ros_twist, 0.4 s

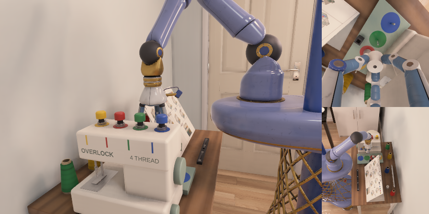R 401 203 189, 1 -1 -100, -11 99 -1, 26, tips 0 -22 146, 19 10 146, -18 11 146. Base. Camera 161 794 414, 33 -92 -23, -94 -33 -4

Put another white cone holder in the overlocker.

twist: {linear: {x: -0.020, y: 0.008, z: -0.151}, angular: {x: 0.00, y: 0.00, z: -0.06}}
gripper: {position: 0.012}
thumb: {thumb_x: 0.000, thumb_y: 0.000, thumb_z: 0.000}
index: {index_x: 0.000, index_y: 0.000, index_z: 0.000}
middle: {middle_x: 0.000, middle_y: 0.000, middle_z: 0.000}
cmd_vel: {linear: {x: 0.000, y: 0.000}, angular: {z: 0.000}}
